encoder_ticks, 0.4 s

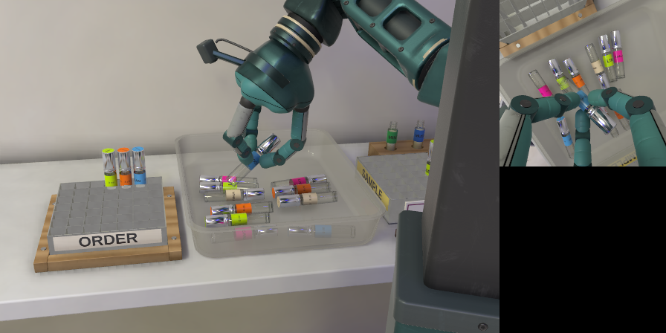R joints -47 -2 113 44 -100 84, 244 300 103, 14 26 -96, 85 -52 -2, 14, tips 0 -12 149, 14 8 151, -14 8 151. Torso joints 812. Base. Camera -459 135 427, 88 21 -43, 24 -97 1
1516,2022,3331,2550,912,3006,14,0,-12,149,14,8,151,-14,8,151,812,0,0,2048

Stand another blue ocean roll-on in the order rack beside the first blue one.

1349,2078,3305,2391,918,2983,0,0,-12,149,2,4,145,-3,4,145,812,0,0,2048
